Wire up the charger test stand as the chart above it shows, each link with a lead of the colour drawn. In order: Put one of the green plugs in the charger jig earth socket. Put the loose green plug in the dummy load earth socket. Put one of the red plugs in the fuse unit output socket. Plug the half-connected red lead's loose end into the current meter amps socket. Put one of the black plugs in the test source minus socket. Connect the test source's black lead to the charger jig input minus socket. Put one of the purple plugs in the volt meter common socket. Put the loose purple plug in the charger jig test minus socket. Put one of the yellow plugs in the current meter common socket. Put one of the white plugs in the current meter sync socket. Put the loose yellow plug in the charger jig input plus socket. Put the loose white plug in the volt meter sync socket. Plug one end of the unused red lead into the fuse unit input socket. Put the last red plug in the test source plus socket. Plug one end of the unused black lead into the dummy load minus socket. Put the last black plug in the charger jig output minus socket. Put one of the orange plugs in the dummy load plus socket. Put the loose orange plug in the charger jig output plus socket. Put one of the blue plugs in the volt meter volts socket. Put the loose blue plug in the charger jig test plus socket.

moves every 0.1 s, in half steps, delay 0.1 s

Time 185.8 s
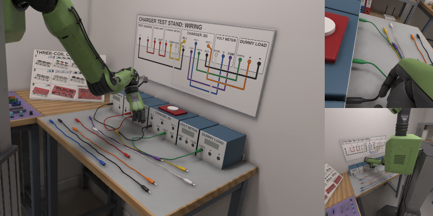C518 R489619561517597519532512406007t518532606i518563608m507544575r490540566e452563506

B500500473
B500500456
R503500496 B500500442
B500500432
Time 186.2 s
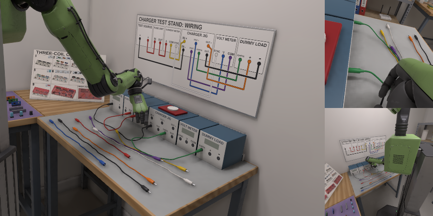C518 R497619550519597517524512404007t518532606i518563608m507544575r490540566e456563497

B500500426
R498500500500502500500 B500500426
B500500430
R498498500500500500500 B500500439
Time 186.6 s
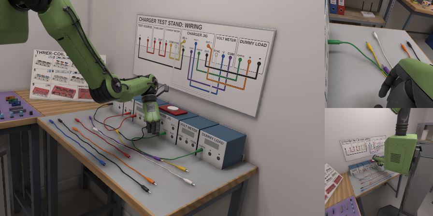C518 R511619522522597512503512401007t518532606i518563608m507544575r490540566e461563479

B500500451
R500498502 B500500467
B500500484
hold
